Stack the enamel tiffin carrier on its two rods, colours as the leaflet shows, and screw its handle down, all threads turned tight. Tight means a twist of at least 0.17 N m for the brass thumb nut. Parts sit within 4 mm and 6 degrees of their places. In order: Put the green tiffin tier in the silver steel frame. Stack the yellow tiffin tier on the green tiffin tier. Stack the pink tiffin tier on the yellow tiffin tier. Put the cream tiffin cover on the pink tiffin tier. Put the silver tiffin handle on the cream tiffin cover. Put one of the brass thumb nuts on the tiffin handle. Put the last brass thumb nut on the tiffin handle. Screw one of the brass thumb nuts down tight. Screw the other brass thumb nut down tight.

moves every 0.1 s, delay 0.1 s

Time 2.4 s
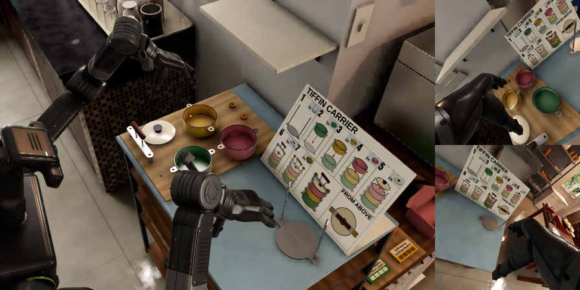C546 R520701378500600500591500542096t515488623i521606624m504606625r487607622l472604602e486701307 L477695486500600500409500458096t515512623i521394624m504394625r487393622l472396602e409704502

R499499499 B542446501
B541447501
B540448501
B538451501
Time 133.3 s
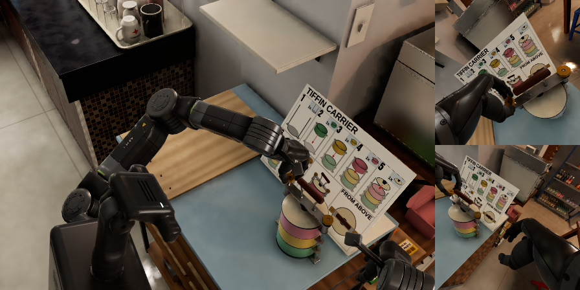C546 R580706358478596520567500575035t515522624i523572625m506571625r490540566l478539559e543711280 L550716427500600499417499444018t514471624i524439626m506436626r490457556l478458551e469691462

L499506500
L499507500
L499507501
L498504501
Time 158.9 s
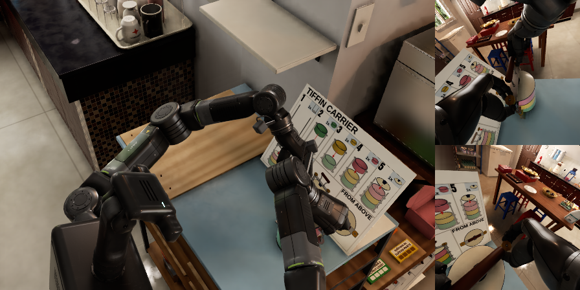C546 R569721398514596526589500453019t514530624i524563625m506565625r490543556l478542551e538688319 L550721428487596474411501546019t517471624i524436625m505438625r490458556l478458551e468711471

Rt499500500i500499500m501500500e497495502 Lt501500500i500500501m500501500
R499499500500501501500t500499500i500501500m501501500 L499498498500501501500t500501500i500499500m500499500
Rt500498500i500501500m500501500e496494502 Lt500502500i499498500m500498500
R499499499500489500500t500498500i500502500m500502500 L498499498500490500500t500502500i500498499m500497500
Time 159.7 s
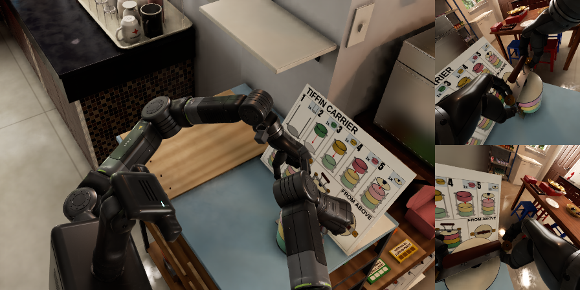C546 R569721398498596528600500505030t514525624i524569625m506570625r490542558l478542553e541691305 L549721428501596471400500495030t517476624i524431625m505431625r490458558l478460552e460707476

R502499498501447500500m500500501l500498504 L497499497500447500500t499501500r500501505l500501503e499471491
R502499499501447500500i500501500m500499500r500500504l500500502 L497499497500447500500t499500500l500500502
R502499500501447500500r500500502l501500502 L497498497500447500500r500500504l500500502
R502498501501448500500r500500502l501500502e510530518 L498499497500448500500r500500502
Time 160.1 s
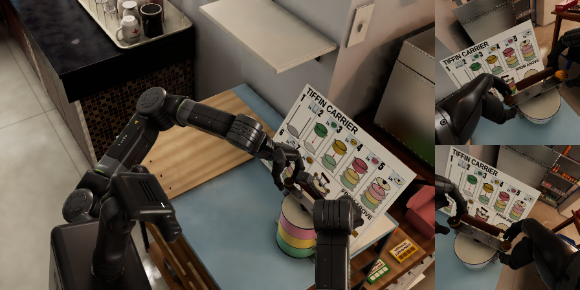C546 R569721398479596520571501571031t515524624i524570625m506570625r490541564l478540557e545702298 L549721427521596479429500429032t516477624i524430626m506430626r490459563l478461556e463696470

R501499501501462500500e508526522 L499499498500462500500r500500502
R499500500501481500500r500500502l500500502 L499499499500481500500r500500502l501500502
L498499500
Rr500499501 L497498499500499500500
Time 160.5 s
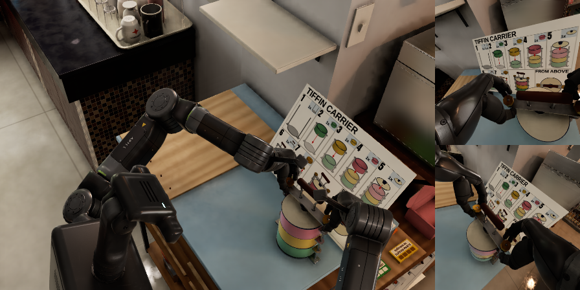C546 R570721397473595513543500590031t515524624i524570625m506570625r490541566l479539559e547709304 L549721427527596488457500410032t515477625i524430626m506430626r490460566l479461559e468692463

L498498499l500500501
hold
R500499500t500503500i500496500m500497500 Lt500495500i500505500m500505500
Ri500495500m500496500 Lt500494500i500506500m500506500
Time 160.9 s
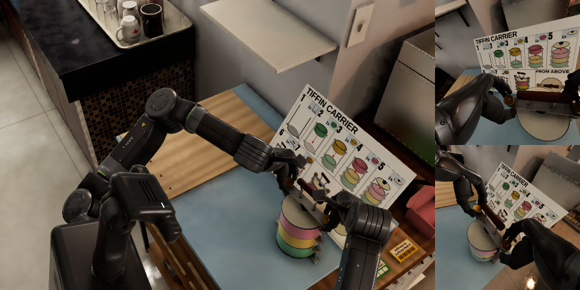C546 R570721397473596513543500590030t515524624i524570625m506570625r490540566l479539560e547709304 L549721427527596488458500409031t515476625i524431626m506431626r490460566l479461560e468691463

Rt500504500m500496500 Li500506500m500506500
Ri500495500m500496500 Lt499495500m500501500
Rt500503500i500495500m500495500 Lt499496500i500501500m500500499
Ri500495500m500501500 Lt500499499i500503499m500503498
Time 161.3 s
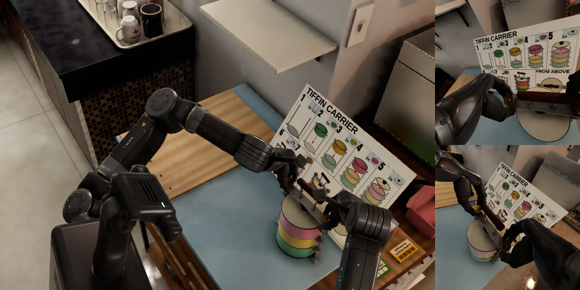C546 R570721398473596513543500590022t515528624i524564626m506566626r490540566l479539560e547709304 L549721427527596488457500409022t515471625i524435626m506434626r490460566l479461560e468691463

Rt500503501i499500500m500501500 Lt501494498i499506498m500507498r500500499l500500499
Rt500502500i499497499m500497499 Lt501488496i499509497m500509497r500500497l501500497
Rt501507498i499495498m500494498r500501498l500500498 Lt501485495i498510497m500509497
Rt501507497i499494498m500494498r500500497l501500497 Lr500500497
R498499499500506500500t501509497i499493498m500494498 L499498499500506500500r500500497l501500497
R498499498500524500500t501510497m499494498r500500497l501501497 L499498500500524500500t502486496
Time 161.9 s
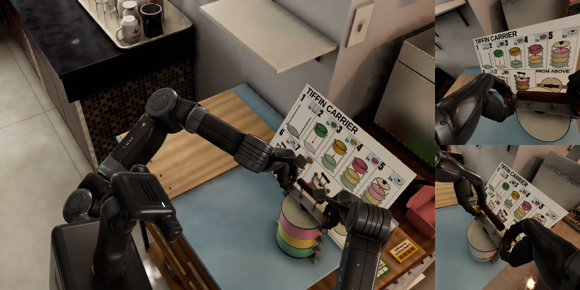C546 R570721398473596513544500590019t515530624i524563625m507565625r490540564l479539558e547709303 L549721427526596487457500410018t515469624i524436625m506436625r490460563l479461557e468692464

R497498498499542500500r500500497 L499498501500542500500r500500497e478519527
R496498499500551500500t501512497i499493498m499493498l500500498 L499498503500552500500r500500497l500500498
R496499500500554500500t501513497i499492498m500492498r500500497l500500498 L500498502500555500500
R496499500500554500500t502513496l500500498 L501498502500554499500t500486496r500499497l500499498e493528515
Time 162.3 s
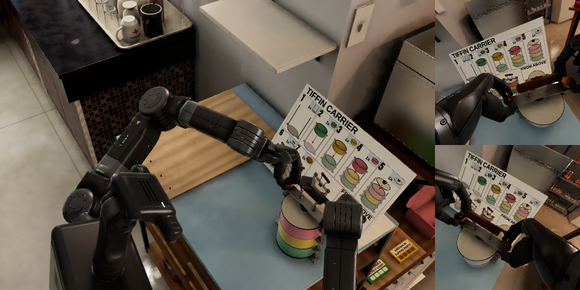C546 R569721398482596523580500560019t514530624i524562625m506565625r490540561l479540555e545703299 L549721427517596477420499439018t516470624i524436625m506437625r490460560l479461554e461698472

R496499500500554500500m500492497r500501497l500501498 L502498502499553499500
R496499501500554500500l500501498 L502498501499553499500
R496499501499554500500 L502498500499554499500
R497498501499542500500r500501498l500501498 L501498499499542499500r499499499l500499499
